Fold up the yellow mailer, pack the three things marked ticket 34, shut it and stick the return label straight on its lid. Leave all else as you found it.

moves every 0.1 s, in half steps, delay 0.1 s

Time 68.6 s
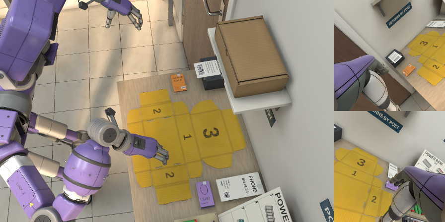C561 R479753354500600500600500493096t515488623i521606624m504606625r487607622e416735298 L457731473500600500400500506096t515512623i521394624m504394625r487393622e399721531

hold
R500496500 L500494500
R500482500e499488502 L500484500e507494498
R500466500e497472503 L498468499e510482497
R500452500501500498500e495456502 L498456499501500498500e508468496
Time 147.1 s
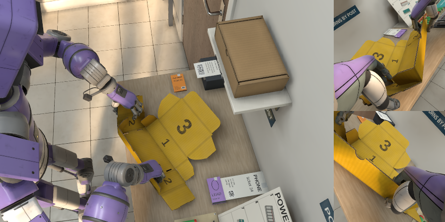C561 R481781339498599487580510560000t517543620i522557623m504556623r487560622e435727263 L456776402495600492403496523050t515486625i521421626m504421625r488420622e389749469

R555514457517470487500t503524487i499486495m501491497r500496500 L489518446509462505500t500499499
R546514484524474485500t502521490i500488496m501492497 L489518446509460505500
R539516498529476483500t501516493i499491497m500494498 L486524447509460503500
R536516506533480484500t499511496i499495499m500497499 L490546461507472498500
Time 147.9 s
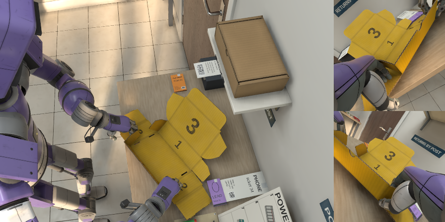C561 R496786334515596523554473580009t527531624i520555623m504554623r487556622e429718255 L453791387499600500401499483049t515485624i521421625m504421625r488420622e391765444

R547514510527486484500t487511498i500503501m500502501 L503548503t500496500m500501500
R554512510532482481500t486513499i500502501m500504501r500504500 L509538505500500506500t500488499i500507499m500503499r500505500
R557512513535482478500t483521498 L511524504499500516500t501476495i500514497m500507498
R539522515534480482500t489512497 L511516504496502524500t502473493i500515497m500508498r500505500
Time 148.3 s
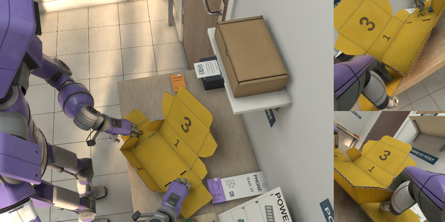C561 R506788336521588542541453578012t519532625i521559625m504558625r487557622e427731260 L454797387499600499401499483036t515477624i520427624m504425624r488424622e388765446

R532518511533480484500 L505514504496502530500t503471489i500518496m500510498
R529514508529482484500t498500500 L501512503498502531500t502485495i500514498m500508500r500505500
R523510506521488488500t503495501 L504512501496502530500t500497500i500506500
R518506504513492494500t504494502 L504512501494502530500t497522509i500492504m500496503r500502501
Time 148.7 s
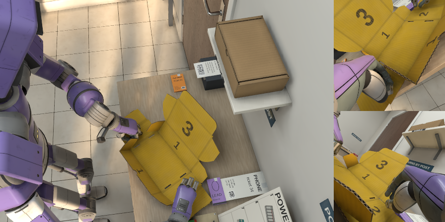C561 R512791338523574564526432569006t512539623i521560625m504560625r487560622e430746275 L456797387482598498403482484000t517451616i521441622m504436622r488428621e394765443

R508504503505496498500 L503512503494500530500i500492503m500496503r500504501
L503512503495500528500t498515505i501494503m500497503r500501501
L505514504495500528500t500501500m500496502r500505501
L506514502495500528500t501491498i500497501m500497502r500504501
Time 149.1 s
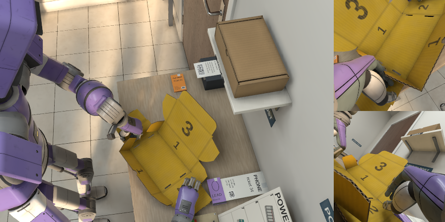C561 R513791339523571567523429567011t515534625i521560625m504560625r487560622e434748281 L457797388466594495407465485015t515470624i521442623m504438623r488433621e400764440

L504514501494500523500t502484496i499500500m500498502
L499514502496500518500t502480493i500504498m500499501
L497514501i500504499m500499502
L494514500497502508500t499513504i501494503m500496504
